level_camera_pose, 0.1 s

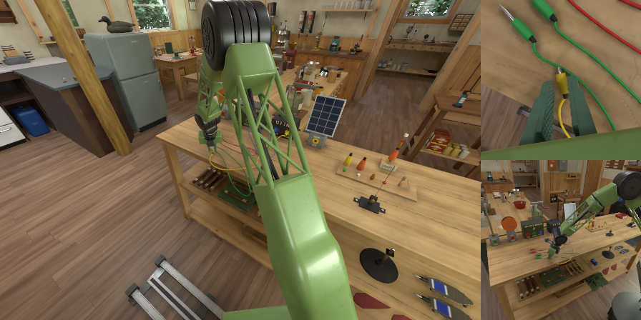R -152 603 854, -3 94 33, 100 0 9, 19. Base. Head -6 38. Camera 1502, 0 62 79, 100 0 0
R462651463497594533600500509019 B500500500 E500500

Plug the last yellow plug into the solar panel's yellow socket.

R462653464498595532600500506019
